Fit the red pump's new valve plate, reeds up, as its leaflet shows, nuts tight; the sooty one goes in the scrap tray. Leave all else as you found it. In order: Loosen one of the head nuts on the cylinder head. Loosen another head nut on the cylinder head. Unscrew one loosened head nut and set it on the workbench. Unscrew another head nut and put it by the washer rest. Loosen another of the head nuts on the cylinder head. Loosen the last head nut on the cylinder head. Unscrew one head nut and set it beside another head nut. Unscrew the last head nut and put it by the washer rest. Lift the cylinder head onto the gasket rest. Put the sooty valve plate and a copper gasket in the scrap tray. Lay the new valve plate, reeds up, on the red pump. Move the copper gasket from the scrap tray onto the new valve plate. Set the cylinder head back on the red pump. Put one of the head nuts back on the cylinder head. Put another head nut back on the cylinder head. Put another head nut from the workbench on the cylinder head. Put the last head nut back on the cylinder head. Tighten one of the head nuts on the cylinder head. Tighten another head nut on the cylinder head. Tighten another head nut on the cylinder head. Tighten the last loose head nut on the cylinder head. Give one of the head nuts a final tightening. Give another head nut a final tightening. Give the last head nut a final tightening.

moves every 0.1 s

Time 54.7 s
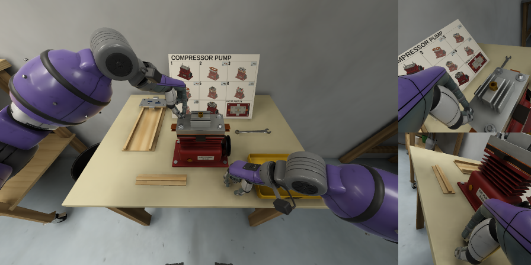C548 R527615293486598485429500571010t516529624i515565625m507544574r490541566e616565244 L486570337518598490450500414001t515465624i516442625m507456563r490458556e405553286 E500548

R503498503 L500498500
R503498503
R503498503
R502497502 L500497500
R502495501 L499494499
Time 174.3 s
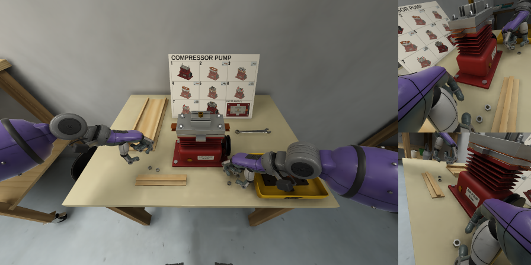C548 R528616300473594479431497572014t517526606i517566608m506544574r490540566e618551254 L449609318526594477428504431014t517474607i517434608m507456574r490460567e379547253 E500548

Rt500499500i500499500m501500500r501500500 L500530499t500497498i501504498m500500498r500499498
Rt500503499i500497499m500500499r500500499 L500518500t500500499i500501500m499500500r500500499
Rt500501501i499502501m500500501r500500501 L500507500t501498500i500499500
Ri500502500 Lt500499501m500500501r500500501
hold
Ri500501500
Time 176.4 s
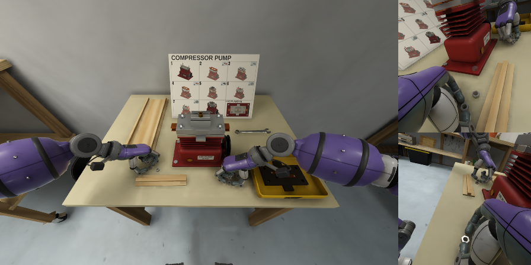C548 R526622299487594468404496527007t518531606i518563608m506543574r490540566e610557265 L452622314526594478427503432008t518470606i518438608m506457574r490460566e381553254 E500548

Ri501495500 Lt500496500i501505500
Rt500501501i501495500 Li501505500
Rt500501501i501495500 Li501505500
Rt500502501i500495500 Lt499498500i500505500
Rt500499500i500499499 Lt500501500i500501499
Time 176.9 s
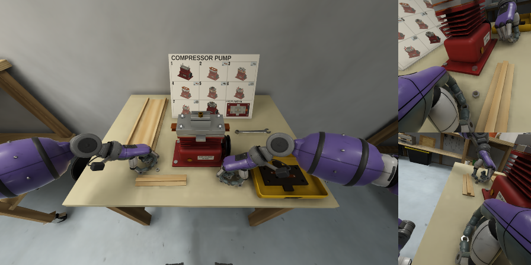C548 R526622299487594468404496527002t518533606i518558608m506543574r490540566e610557265 L452622314526594478427503432003t518467606i518443608m506457574r490460566e381553254 E500548

Rt500501499i500498498m500500499r500500499 L500501500t500498499i500502498m500500498r500500498
Rt500503498i501496497m500500497r500500497 Lt500496498i501504497m500500497r500500497
Rt500505498i501495497 Lt500495498i501505497m500500497
Ri501495498m500500497r500500497 Lt500494498i501507497m500500497r500500497
Rt500505498i501494497m500500497r500500497 Lm500500497r500500497
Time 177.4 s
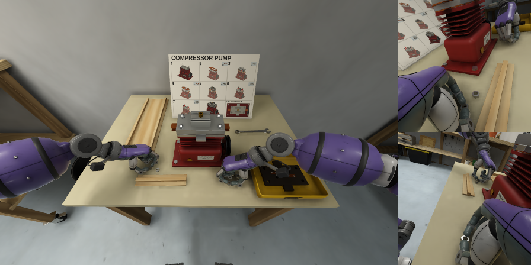C548 R526622299487594468404496527002t518534605i519558607m506544571r490540562e610557265 L452622314526594478427504432002t518466606i518443608m507456570r490460562e381553254 E500548

Rm500500497 Lm500500497
Rm500500497r500500497 Lm500500497r500500497
hold
Rm500500497r500501497 Lm500500497r500499497
R500499500 L500500500
R500493500 L500493500m500500497r500499498
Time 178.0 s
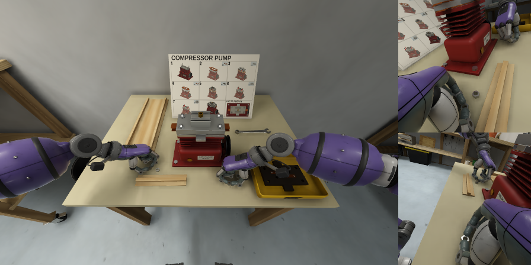C548 R526622299487594468404496527002t518534606i518558608m506544566r490541558e610557265 L452622314526594478427504432002t518466606i518443608m507456566r490459558e381553253 E500548

R500484500t500504498i501494498m500501497r500501498 L500484500
R500470500t499502499i500496499m500501498 L500470500t500496498i501505498m500499498r500499499
R500458500t499501499i500497499m500501500r500501500 L500459500t500498498i501503498m500499500
R500450500t500502499m500500502r500500502 L500451500m500499501r500499501
R500448500i501496498 L500449500i501504498m500500502
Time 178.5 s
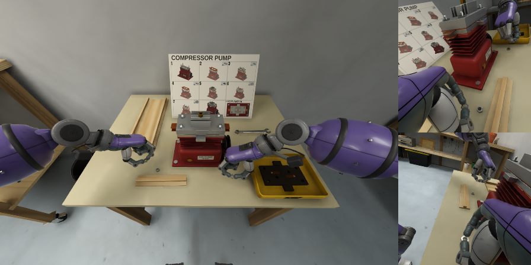C548 R526605299487594468404496527002t518534606i518558608m506545565r490542557e613550264 L452605314526594478427504432002t518466606i519443608m507455564r490458557e378547251 E500548

R500445500t500503498m500500501e505478502 L500446500t499498499r500500502e497481498
R499446500t500504498i501495497m500500499r500501499e503478503 L501447501e497482500
R498445504i501494497m500500498r500501498 L504446503t500497498i501505497r500501500
R497450508499501500500t500505497 L509450506t500496498m500500499r500500498
R496460512499507501500 L519456514498499499500t500498499i500504498
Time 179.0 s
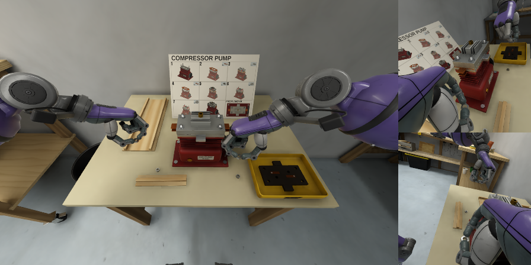C548 R525577300487594468404496528002t518534606i518558608m506544564r490543556e614541267 L454578315526594478427504432002t518466606i519443608m507456565r490458558e378539253 E500548

R495473514498513501500t500504498m500501499 L529465521497498499500r500499500
R496483514498519501500t500502499i501496498 L538477526496497498500m500500501r500500502
R496489514498523501500t500501499i501497498m500500501r500500501 L542488529497496498500m500500502
R495493515498525501500m500499503r500499502 L544496531497496498500e530502544
R494495516498525501500e503492497 L543500530497497499500
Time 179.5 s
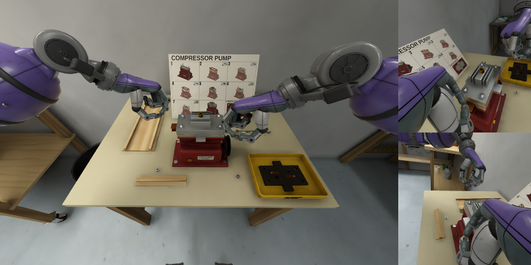C548 R522567308475593471419497559002t518534606i519558608m506545564r490543557e615537266 L473566329530592473431501428002t518466606i518443608m507456566r490458559e390541275 E500548

R494497517499525501500t500502499i500496498 L537504526498497499500t500497498i501505497
R493499518499524501500t500503499m500500499 L530506521499497499500t500496498m500500498r500500499
R492500519498525501500t500502499m500500499 L518512513499498499500i501506497r500500498
R492500519498525501500t500503498r500501499 L507515506t500495497m500499497
R493500518499524501500t500504498i501495498m500501499 L501511501r500499498
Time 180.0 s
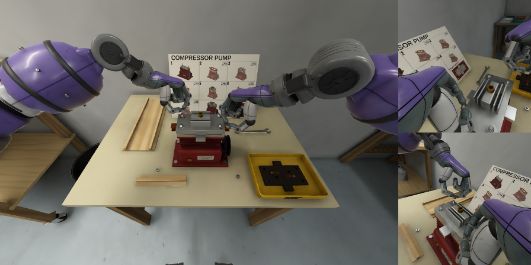C548 R518566318463591482453498588002t518534606i518558608m506544565r490542558e613534269 L487570337531590471433499425002t518466606i518443608m507455564r490458557e400543285 E500548

R493501517499523501500i501494497m500501498r500501498 Lt500498499i501504498m500500499
R494502514499520501500t500505497 Lm500501501r500500501
R496505510499515501500t500504498i501495497 Lm500501503r500501502
R498511505499508501500
R499515503t500501499i500497498m500500501e497503502 Lr500501502
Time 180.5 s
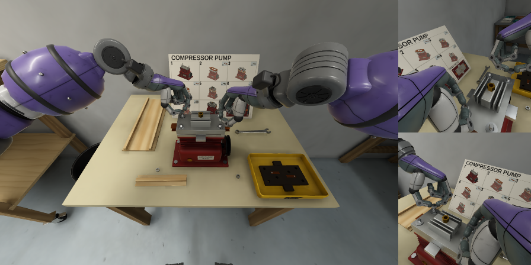C548 R516569325458590492481500598002t517534606i518558608m506545563r490543556e610536274 L487571337532590471434500425002t518466606i519443608m507456565r490458558e400544285 E500548

R499511501m500499502r500499502
Rm500499503
Rr500499502
hold
hold
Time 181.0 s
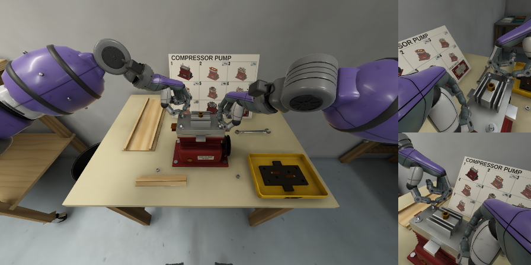C548 R515572325458590492482500598002t518534606i518558608m506544566r490542558e610536274 L487571337532590471434500425002t518466606i519443608m507456566r490458559e400544285 E500548

R501501500 L500502500
R501502500 L499503499
R500502500 L499503499
R500502500
L500501500
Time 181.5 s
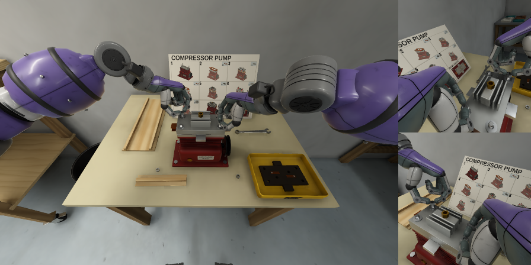C548 R516572325458590492482500598002t518534606i518558608m506544566r490542558e610537273 L486572337532590471434500425002t518466607i519443608m507456566r490458559e400544285 E500548

R500502500 L500502500
L500502500
R500502500 L500502500
hold
hold
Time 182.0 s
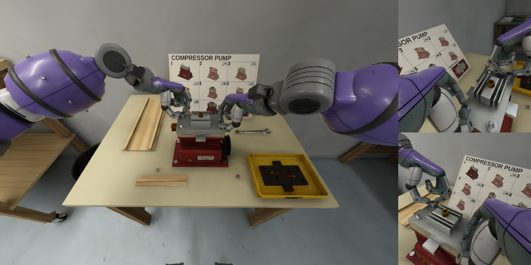C548 R516573325458590492482500598002t518534606i518558608m506544566r490542558e610537273 L486573337532590471434500425002t518466607i519443608m507456566r490458559e400545284 E500548

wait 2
R500501500 L500501500
R500502500
Ri500498499m500500501r500500501 Lt500499499i500503499m500500501
Ri500499500 Li500501500
Rt500499500i500501500m500500499r500500499 Lt500501500i500499500m500500499
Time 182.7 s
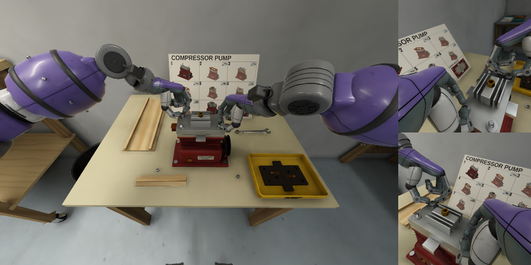C548 R516574325458590492482500598002t518534606i518558608m506544566r490542559e610537273 L486574337532590471434500425002t518466606i518443609m507456567r490458559e400545284 E500548

Rt500498500m500500499r500500499 Lt500502500m500500499
Rt500497501i500502500 Lt500503500i500498499
Rt500497500i500503500 Lt500503500i500497500
Rt500498500i499505500m500500504r500499504 Lt500503500i499494500m500501504r500501503
Rm500500506r500499505 Lt500501500i499496500m500500506r500501505
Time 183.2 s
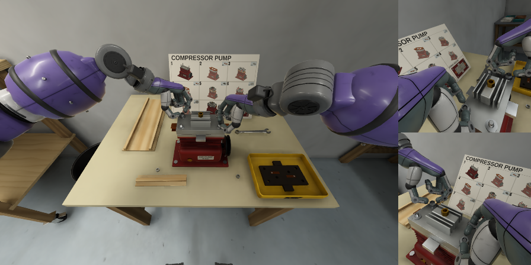C548 R516574325458590492482500598008t517530606i518562608m506544567r490541560e610537273 L486574337532590471434500425008t518470606i518438608m507457568r490459561e400545284 E500548

Rm500500506r500499506 Lm500500506r500501505
Rm500500505r500499504 Lt500499500m500500505r500500504
Rm500500502r500500503 Lr500500502
Rm500500502r500500502
hold
R500499500t500498500i500502499 L500499500t500502500i500497499
